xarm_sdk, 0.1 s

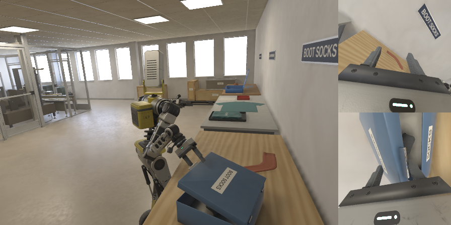R -4 -575 1019, 31 -64 -71, -31 63 -71, 67. L 477 199 1133, 59 -81 0, -70 -51 50, 70. Base. Camera -532 -1323 1513, 44 86 -24, 88 -47 -6
right.set_servo_cartesian([-4.1, -574.8, 1018.6, -134.9, -0.3, -154.2])
right.set_gripper_position(518)
left.set_servo_cartesian([477.1, 199.2, 1133.4, 90.3, -60.3, 35.6])
left.set_gripper_position(544)
base.move(0.0, 0.0, 0.0)

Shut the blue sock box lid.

right.set_servo_cartesian([-6.8, -568.2, 995.6, -135.0, -0.2, -154.2])
right.set_gripper_position(516)
left.set_servo_cartesian([477.3, 199.2, 1133.1, 90.1, -60.3, 35.8])
